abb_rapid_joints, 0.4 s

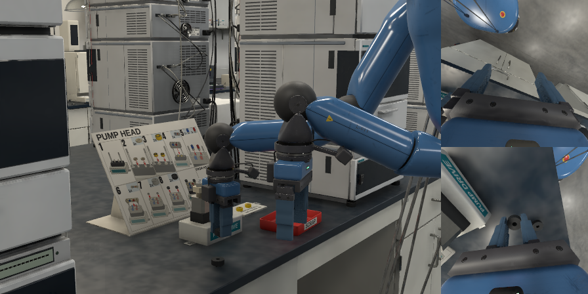R joints -30 23 65 0 -88 -27, 506 27 64, 0 0 -100, -84 55 0, 28. L joints 21 -23 138 0 -115 -21, 264 287 182, 0 0 -100, 0 100 0, 94. Torso joints 791. Base. Camera 16 1274 506, 36 -92 -18, -93 -37 0
T_ROB_R: MoveAbsJ [-29.8,22.9,65.2,-0.2,-88.2,-27.0], vmax, fine, tool0;
T_ROB_R: g_MoveTo 28.2;
T_ROB_L: MoveAbsJ [21.3,-22.9,137.6,0.1,-114.5,-21.3], vmax, fine, tool0;
T_ROB_L: g_MoveTo 94.0;
Set_torso [790.7];
Set_base [0.0,0.0,0.0];

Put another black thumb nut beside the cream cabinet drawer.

T_ROB_R: MoveAbsJ [-30.7,25.4,52.6,-0.2,-78.0,-16.9], vmax, fine, tool0;
T_ROB_R: g_MoveTo 40.2;
T_ROB_L: MoveAbsJ [21.4,-23.0,137.7,0.1,-114.5,-21.3], vmax, fine, tool0;
